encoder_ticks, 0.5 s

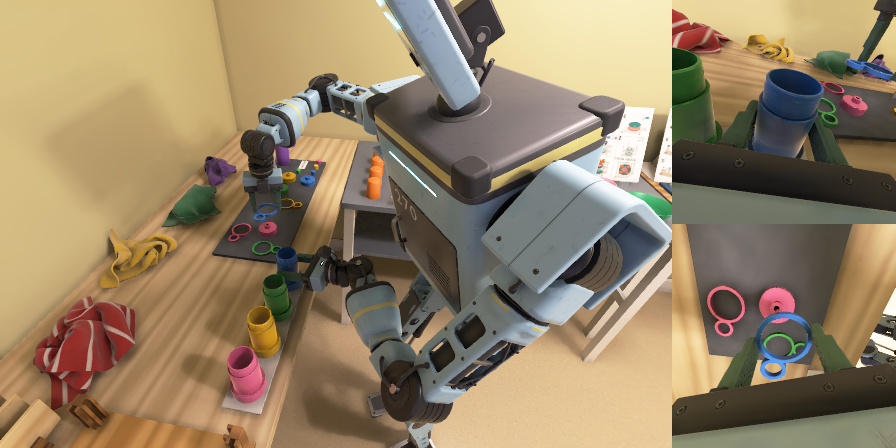R joints 100 81 -97 120 82 -78 -42, 370 -406 123, 0 0 -100, -99 15 0, 62. L joints 51 4 -96 99 -46 -60 -97, 357 -187 71, 78 -60 -17, -61 -79 0, 57. Torso joints 471. Base. Camera 445 464 718, -26 -75 -61, -95 32 1
3191,2969,948,3413,2977,1157,1574,62,2623,2093,960,3170,1525,1361,945,57,471,0,0,2048

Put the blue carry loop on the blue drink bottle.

3219,2833,962,3510,2983,1102,1408,57,2624,2094,960,3171,1526,1361,945,48,471,0,0,2048
